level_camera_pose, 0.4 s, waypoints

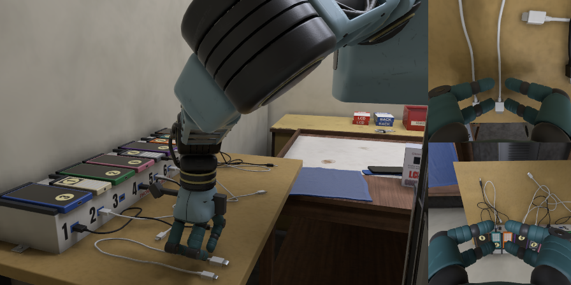R 84 74 1024, -7 100 3, -36 0 -93, 13, tips 19 -14 109, 19 15 109, -19 15 109, -19 -14 109. L -32 346 564, -3 100 1, 38 0 92, 13, tips 19 15 109, 19 -14 109, -19 -15 109, -19 15 109. Base. Camera 1199, 0 24 97, 100 1 0
R521519506493600503464500407013t500500500i500500500m500500500r500500500 L492586391497600501538500592013t500500500i500500500m500500500r500500500 B500500500

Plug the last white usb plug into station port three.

R521518506493600503464500407013 L492589391497600501538500592013
